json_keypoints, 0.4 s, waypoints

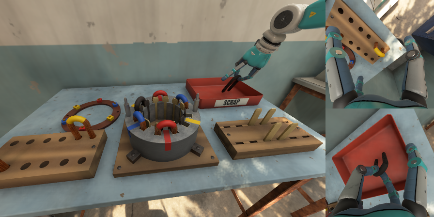R 662 -327 941, 39 15 -91, -85 -34 -41, 6, tips 0 -11 122, 75 0 122, 0 9 122, -85 0 118. L 292 353 1003, -1 0 -100, -100 -10 1, 126, tips 0 73 124, 94 0 110, 0 -73 123, -95 0 109. Base. Head 0 36. Camera 164 0 1128, 81 0 -58, 0 -100 0
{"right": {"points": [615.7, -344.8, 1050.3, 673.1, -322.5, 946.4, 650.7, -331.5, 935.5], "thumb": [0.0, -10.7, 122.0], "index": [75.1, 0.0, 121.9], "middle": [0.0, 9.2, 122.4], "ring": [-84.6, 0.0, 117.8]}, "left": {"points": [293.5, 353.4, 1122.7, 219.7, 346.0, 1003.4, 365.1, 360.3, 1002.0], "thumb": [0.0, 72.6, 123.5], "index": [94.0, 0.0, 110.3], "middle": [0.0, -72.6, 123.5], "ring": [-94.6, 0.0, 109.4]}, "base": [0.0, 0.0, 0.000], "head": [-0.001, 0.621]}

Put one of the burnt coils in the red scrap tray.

{"right": {"points": [615.4, -343.8, 1054.6, 673.2, -321.4, 950.9, 650.4, -330.6, 939.8], "thumb": [0.0, -11.7, 122.0], "index": [75.1, 0.0, 121.8], "middle": [0.0, 10.3, 122.4], "ring": [-84.9, 0.0, 117.9]}, "left": {"points": [293.4, 353.5, 1122.7, 228.6, 347.0, 1003.3, 355.9, 359.5, 1002.1], "thumb": [0.0, 60.6, 123.5], "index": [96.4, 0.0, 108.2], "middle": [0.0, -60.5, 123.5], "ring": [-95.8, 0.0, 108.0]}}
